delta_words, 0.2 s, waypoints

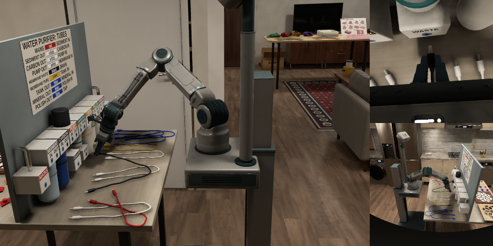R -438 701 1616, -44 89 4, 10 0 100, 12. Base. Camera 768, -1 33 94, 100 4 0

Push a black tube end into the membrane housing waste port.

R left 12 near 4 tipleft 2 close 12 B500500500
